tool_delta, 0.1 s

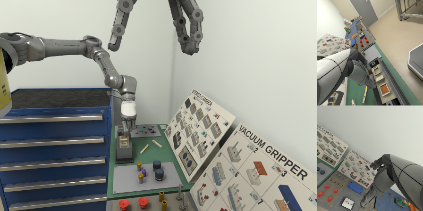R -10 11 340, 0 100 0, 98 0 19, 104, tips 9 -10 133, 25 112 135, 7 113 135, -11 113 131. L -130 418 809, 0 100 0, -23 0 97, 5, tips 17 -37 123, 19 -66 124, 7 -49 68, -11 -47 61. Base. Camera 509, 1 32 95, 100 -4 0

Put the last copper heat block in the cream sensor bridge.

R500500500 L511482515500500501496t501489496i501511495m500500500r500500500 B500500500
